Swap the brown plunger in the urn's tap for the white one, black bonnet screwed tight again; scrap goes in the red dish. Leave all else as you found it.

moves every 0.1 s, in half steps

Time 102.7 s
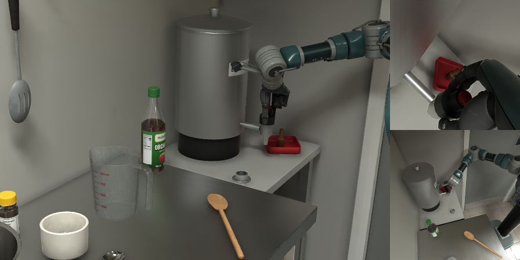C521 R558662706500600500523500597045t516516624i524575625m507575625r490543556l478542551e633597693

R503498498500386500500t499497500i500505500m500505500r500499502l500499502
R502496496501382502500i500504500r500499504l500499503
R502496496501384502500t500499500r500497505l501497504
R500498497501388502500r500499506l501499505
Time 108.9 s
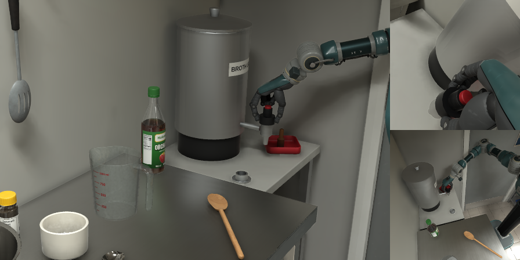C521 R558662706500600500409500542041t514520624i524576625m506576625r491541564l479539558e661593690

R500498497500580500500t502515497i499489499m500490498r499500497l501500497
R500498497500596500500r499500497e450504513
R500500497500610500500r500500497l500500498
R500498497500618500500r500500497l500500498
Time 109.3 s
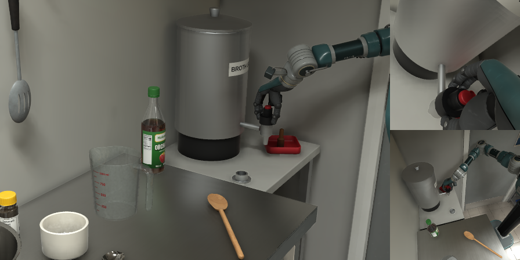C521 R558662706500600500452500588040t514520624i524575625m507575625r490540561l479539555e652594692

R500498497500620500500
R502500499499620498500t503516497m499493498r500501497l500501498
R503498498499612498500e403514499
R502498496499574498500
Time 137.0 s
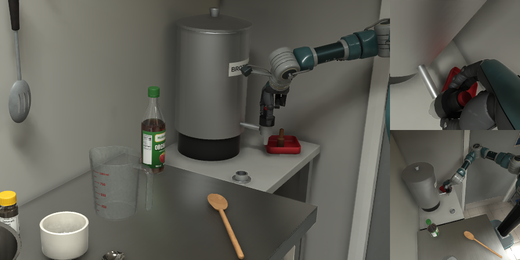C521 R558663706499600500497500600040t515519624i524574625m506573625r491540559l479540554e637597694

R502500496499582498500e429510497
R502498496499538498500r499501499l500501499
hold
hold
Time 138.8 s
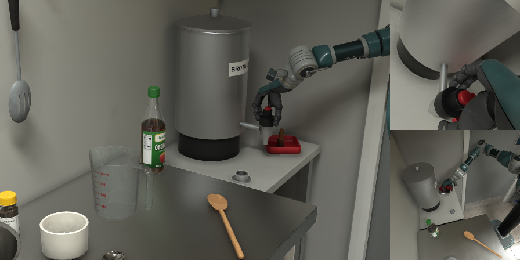C521 R558663706501600500431501573051t515513624i524579625m506579625r490542558l478542553e656593691

R500496497500416503500i499501500r500499505l500499503
R500496497498426501500l500500502
R499496498500444503500t500501500r500500502l500500502
R499496498501470502500r500500502
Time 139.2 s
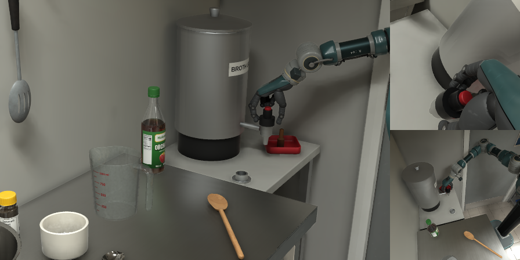C521 R558663706500600500404500529052t515513624i523580625m506580625r490541563l478540557e660592690

R500498497501490502500r500500502
Rr500500502l500500501
hold
Rt500503500i500498500m500498500l501499501
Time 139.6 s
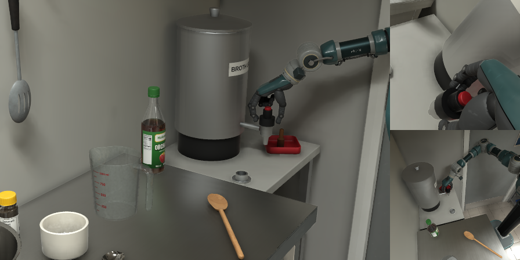C521 R558663706500600500403500525051t515514624i523580625m506580625r490540566l478540559e660592690

R500500497500502500500t500508500i500492500m500492500
R500500497500506500500t500512500i500488500m500488500
R502500496500512500500t500504500i500499500m500499500
R502500496500522500500t501515497i499496499m500496498r500500498l500501498
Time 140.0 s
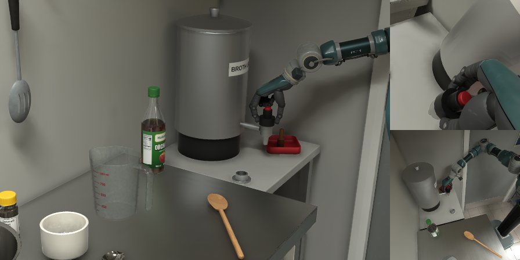C521 R558663706500600500405500530042t514518625i524575626m506575626r490540566l479539560e660592690

R502500496499544498500t503529491i499490497m500490495r500500497l500500497
R502500496500564497500t504535488i498484496m499484494
R500500497502580499500t504533489i498483496r500500497l501500497
R499498498501590502500t504535488i498480495m500480494r500500497e459506512
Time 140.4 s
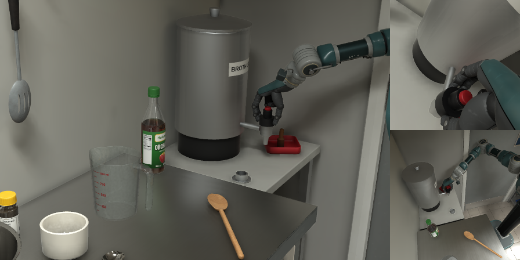C521 R558663706501600500423501563039t515521624i524575625m505575624r490540563l479539557e658593691

R500498500500596500500m500481494l501501498
R500498500500596500500r500500497l500500498
R502500499500584500500
R502498499500564500500t505536487i497482496r499500497l500500498
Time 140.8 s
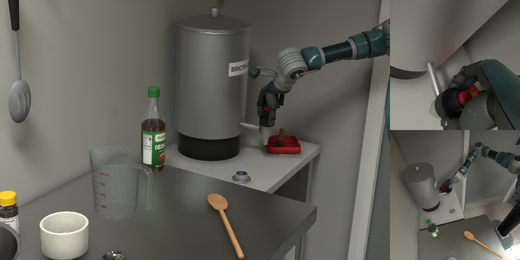C521 R558663706499600500481500598038t514521624i525573625m505574625r491540559l479539554e645595693

R502498499499546498500
R502498499499538498500
R502500499500538500500r500501499l500501499e463502501
R503500498500538500500
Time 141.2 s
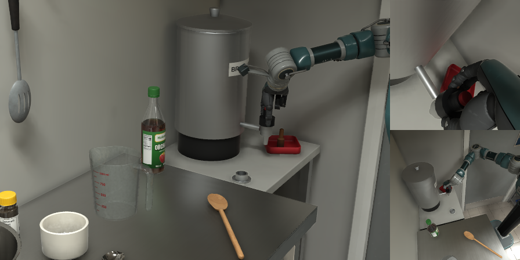C521 R558663706499600500508500600038t513520624i524573625m506574625r490541557l479540552e638596694

R503498498499538498500
R503500498499538498500t508537487r500501499l500501499
R503500498499538498500
R505500496500538500500
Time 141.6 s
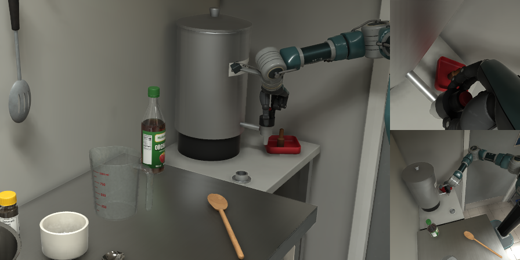C521 R558663706500600500533500594038t511520624i525573625m506574625r490542557l478541551e631597693

R505500496499530498500t511537487r500501499
R505500496499518498500
hold
Rt513537486r499501500
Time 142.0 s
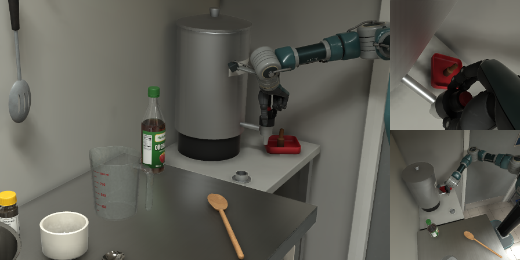C521 R558663706500600500542500591038t511520624i525573625m506574625r490542556l478542551e628598693

hold
R500498497500500500500
hold
Rt512537487i496482495
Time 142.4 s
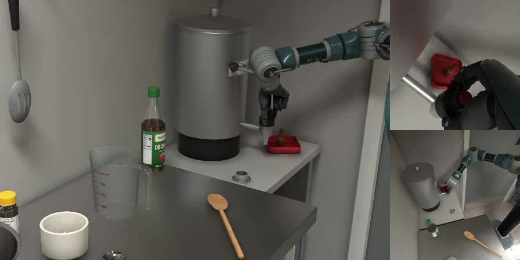C521 R558663706500600500541500591038t513520624i525573625m506574625r489543556l478542551e628598693

hold
Rt511532490i497484496m500485496
R503498498t505514498i499493499m500494499
R506500498500500500500t500499500i501500500m500501500
R504500499500498500500i500501500
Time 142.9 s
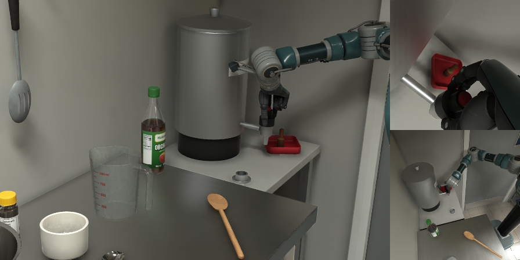C521 R558663706500600500541500591042t513518624i525573625m506575625r489543556l478542551e628598693

R503500498500496500500t500499500i500502500m500502500
R502500496500492500500i500503500m500502500
R502500496500484500500t500497499i500505500m500505500
R500498497500462500500t501494499i499506500m500506500r500500503l500499501
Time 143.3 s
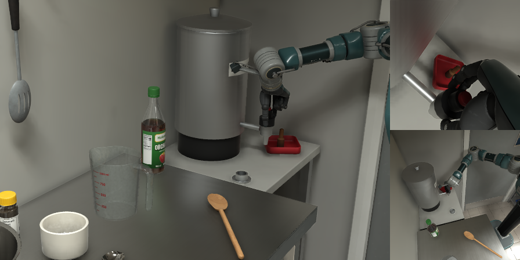C521 R558663706500600500533500594048t513515624i525578625m506578625r489543556l478542551e630598693

R500498497500438500500t502495500i499503500m500503500r500499504l501498505
R500496497500424500500t502499500i499501500r500498507l500499504
R502498496501420502500m500499500l500499503
R500498497501418502500t501502500r500500503l501498503
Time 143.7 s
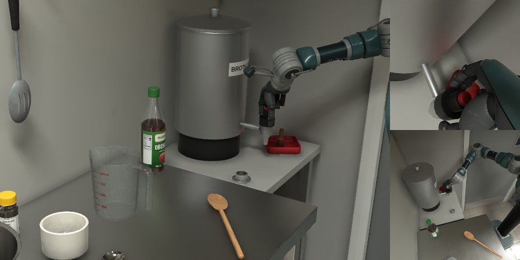C521 R558663706500600500488500599053t515512624i524580625m506580625r490541563l478540555e642596693

R500500497500420500500r500500502l501499503
R500498497500444500500r500500502
hold
Rr500499501l500500502
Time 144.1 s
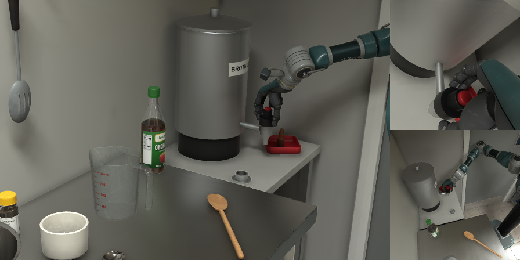C521 R558663706501600500451500587052t515514624i524580625m506580625r490541565l478539558e651594692

R500498497501500502500
R500498497
hold
Rt500504500i500495500m500496500
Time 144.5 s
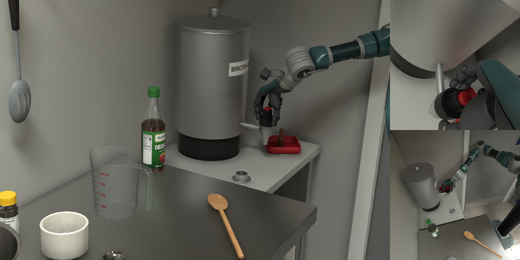C521 R558663706500600500450500587051t515514624i524580625m506580625r490540566l478539560e652594692

R500500497500504500500t500510500i500490500m500490500
Rt500512500i500488500m500488500
R502498496500504500500t500506500i499498500m500498500
R502498496500506500500t502520496i498492498m500495497r500500498l501501498
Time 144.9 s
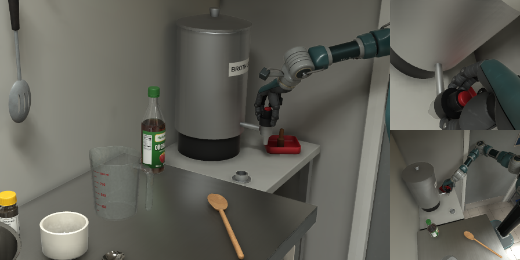C521 R558663706500600500453500588041t515518625i524574626m506574626r490540566l478539560e651594692

R502500496500508500500t503533490i498486496m500488495r500500497l501501497
R502500499500514500500t504535488i498482495m500485494
R502498499500524500500t505536488i498479495m499482494r500500497l501501497
R502498499500532500500r500500497
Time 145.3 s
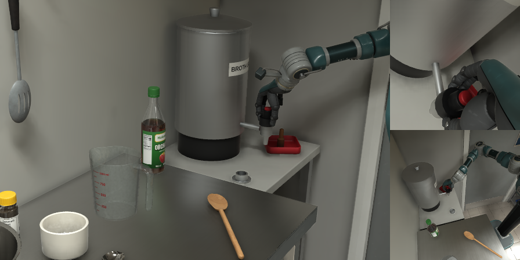C521 R558663706500600500461500592038t512521624i525574625m507574625r490540563l479540556e649595693

R502498499500536500500t508536488l500500498
R503498498500538500500t511536487i497481495r500501497l500500498
R506498498500538500500
R506498498500536497500t516536487m499481493r500501497l500501498e470500503
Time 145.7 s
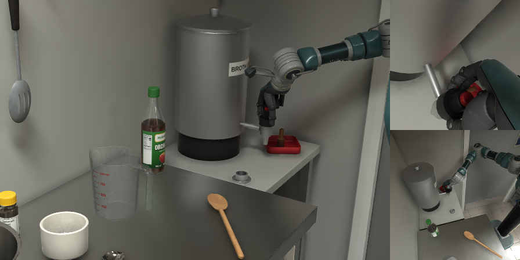C521 R557663706499600500487500599036t504522623i526571625m507575625r490541559l478540553e643596693

R507498500500528497500t519536487m498480493l500501498
R503498498501490502500t522536488r500501498l500501498
Rt524536487i495483495m497479493
Rt525537487r500501499l500501499
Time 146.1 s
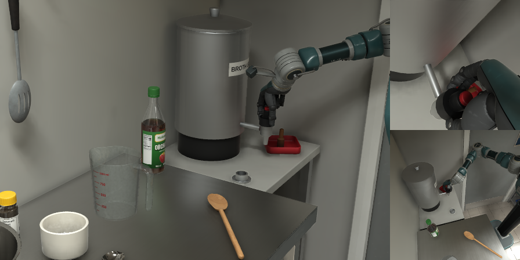C521 R557663706498600500483499598037t507521624i526572625m507574625r490542557l478541551e644595693

hold
R503498498499506498500
R500498497500500500500t523537486m499481493r500501499
hold
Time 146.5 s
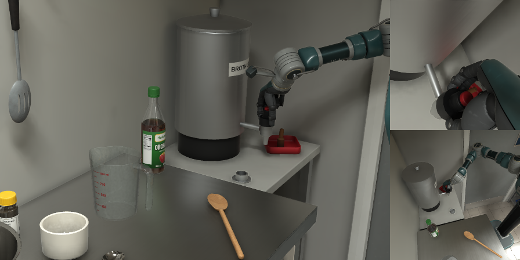C521 R557663706499600500482500598037t507521624i525572625m507574625r490543556l478542551e644595693

hold
hold
Rt519536488m498481494
R500498497500506500500t512517497i497491498m499491498
R500498497500510500500t501500500i500501500m501500500
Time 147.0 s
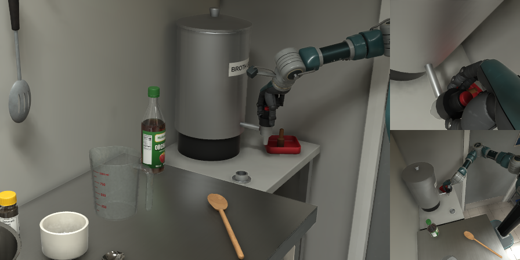C521 R557663706499600500481500598038t507520624i525572626m507575625r490543556l478542551e644595693

Rt501499500m500501500
R502498496t502499500i500502500m500501500
Rt502499500i500502500m499502500
Rt502497500i500503500m500503500
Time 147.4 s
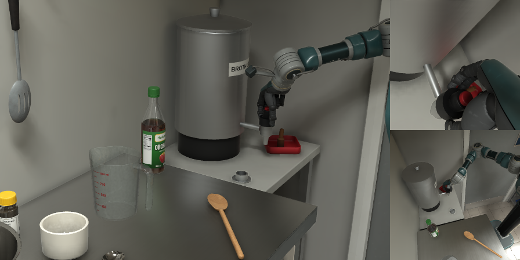C521 R557663706499600500484500599043t507518624i526575626m507577625r490543556l478542551e643595693

Rt505490500i499509500m500509500r500499502l500499501
Rt506487501i499512500m500513500r500498506l501498505
Rt506488501i499512500m499513500r500499505l501497505
Rt504494501i499507500m499506500r500499503l501499505
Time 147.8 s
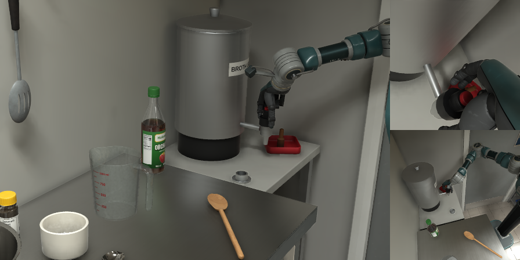C521 R557663706499600500485500599070t513505625i525588626m507591626r490541561l478539555e643595693

Rt502498500m499500500r500498504l500500503
Rl500500503
Rm500498500r500499503
hold
Rr500501501l501500501
Rr500501501
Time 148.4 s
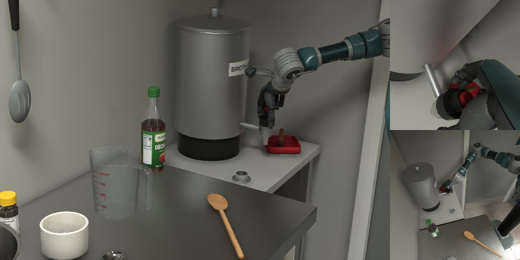C521 R557663706499600500485500599071t515504625i524590626m506590626r490540565l479539559e643595693

R500490497
R500480497
R500462497499500498500
R502444496
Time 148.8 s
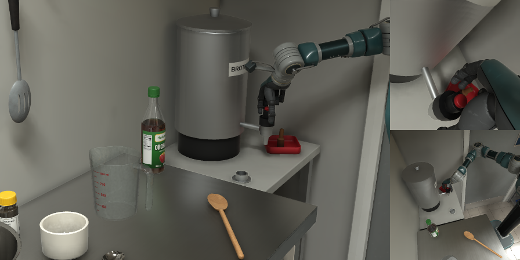C521 R557660706499600500485500599071t515504625i524590626m506590626r490540566l479539560e643595693

R508424494500500497500
R514410489
R516414488
R516432488
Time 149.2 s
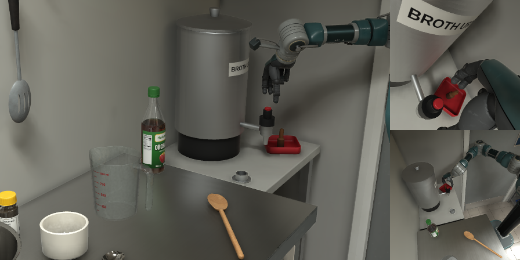C521 R559643705500600500485500599071t515504625i524590626m506590626r490540566l479539560e646591693

R511460491
R506480495
hold
hold
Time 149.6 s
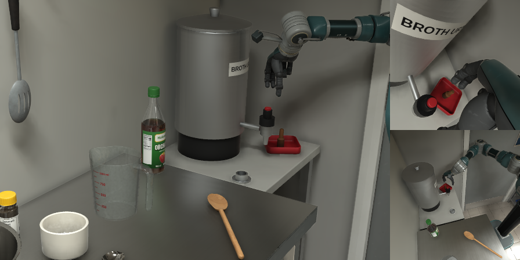C521 R561638704500600500485500599071t515504625i524590626m506590626r490540566l479539560e647590693

R500500497
hold
hold
hold
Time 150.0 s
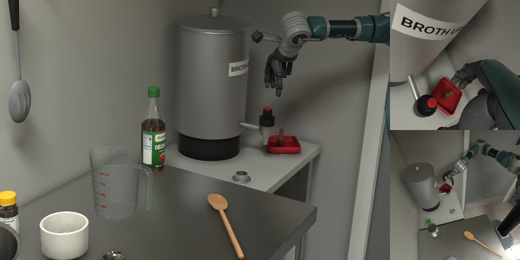C521 R561638704500600500485500599071t515504625i524590626m506590626r490540566l479539560e647590693

hold
hold
hold
hold
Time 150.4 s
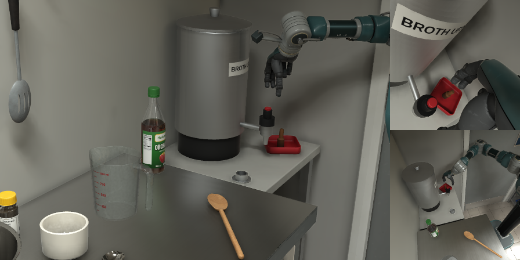C521 R561638704500600500485500599071t515504625i524590626m506590626r490540566l479539560e647590693

done
